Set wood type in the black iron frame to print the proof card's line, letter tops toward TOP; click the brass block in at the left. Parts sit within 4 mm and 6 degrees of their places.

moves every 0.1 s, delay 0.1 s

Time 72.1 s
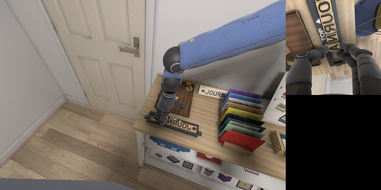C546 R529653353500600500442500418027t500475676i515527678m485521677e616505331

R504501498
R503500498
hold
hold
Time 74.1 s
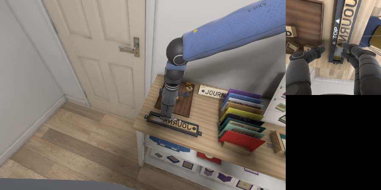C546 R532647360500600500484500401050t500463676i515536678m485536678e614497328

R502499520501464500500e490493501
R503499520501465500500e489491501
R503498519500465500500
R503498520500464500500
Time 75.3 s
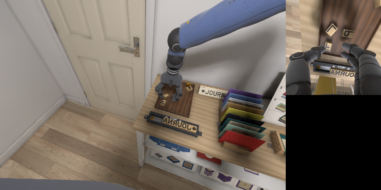C546 R537647388500600499599500489050t500463676i515536678m485536678e602492331

R502499519501465500500e497508505
R502500517500465500500e500513506
R502500516501466500500e500512506
R502503511501471500500e496507505
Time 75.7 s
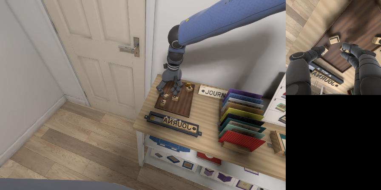C546 R538647396500600500591500541050t500463676i515536678m485536678e601495332

R501504507500478500500
R500503504500486499500
R498502501501493499500
R498501500501497500500
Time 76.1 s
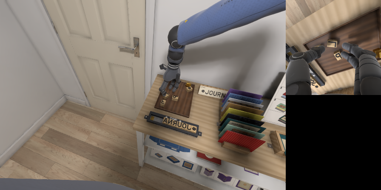C546 R539649400500600499572500569050t500463676i515536678m485536678e598496334

hold
hold
hold
hold
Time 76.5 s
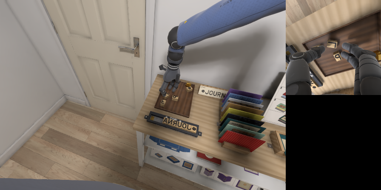C546 R539649400500600500570500571050t500463676i515536678m485536678e598496334

hold
hold
R498499499500507500500i500499499
R496499498500514500500t500504500i500496499m500497500
R495500497500516500500t500503500i500496500
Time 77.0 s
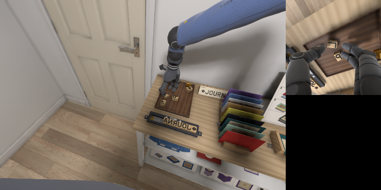C546 R538649400500600500575500566050t500463676i515535678m485536678e599496334

R495501498500516500500t500501500i500499500m500499500
R495500498500516499500t500504499i500496499m500496499
R495500498500514499500t500501500i500499500m500499500
R496504498500510500500t500504500i500497500m500498500
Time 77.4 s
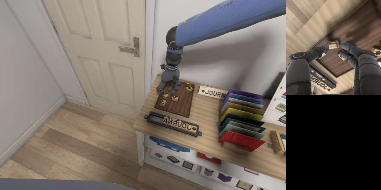C546 R537650399500600500589500546043t500467676i515532677m485533677e601499335

R498508499500505500500t500500501i500500501m500499501
R499511500t500502500i500499500m500499500
R498512500500500500500t500499500i500501500m500499500
R497509498t500499500
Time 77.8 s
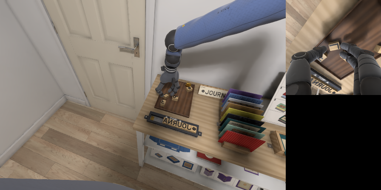C546 R536654399500600500592500540040t500468676i515531678m485531678e601503336

R496506496
hold
hold
hold
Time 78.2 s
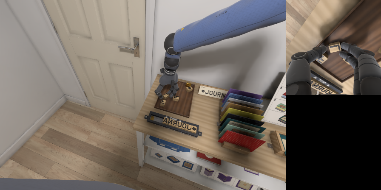C546 R535656398500600500592500540041t500468676i515532678m485531678e601505337

Rt500505500i500492500m500492500
R498500500i500490500m500490500
Ri500496500m500496500
Rt500505500m500496500
R499498499t500502499i500499499m500500499
